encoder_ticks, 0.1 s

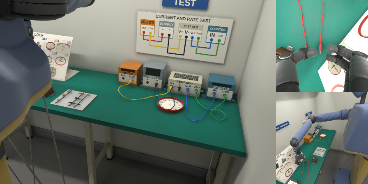R joints 86 -8 -108 78 -75 -2 156, 682 275 72, 2 -4 -100, 93 36 0, 26, tips 0 -25 159, 15 23 160, -15 23 160. Torso joints 803. Base. Camera -487 -603 660, 87 15 -47, 19 -98 4
3027,1951,825,2940,1198,2028,3826,26,0,-25,159,15,23,160,-15,23,160,803,0,0,2048

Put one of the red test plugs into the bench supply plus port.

3013,1951,811,2932,1212,2019,3814,21,0,-21,157,15,22,160,-15,22,160,803,0,0,2048
